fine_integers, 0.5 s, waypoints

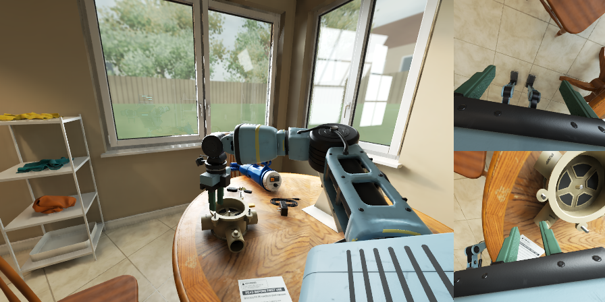R 486 -514 958, 1 0 -100, 0 -100 0, 35. L 538 30 928, 0 0 -100, 0 -100 0, 110. Base. Head -59 15. Camera 184 -80 1288, 50 -83 -26, -86 -51 0
48578,-51436,95829,-31378,-8,-86,3457,53813,3030,92803,31407,9,6,11000,0,0,0,-10310,2654

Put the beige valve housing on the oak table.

51319,-64589,93044,-31442,-2,-104,3456,53820,3030,92797,31412,12,-1,11000,-22,0,0,-10309,2655
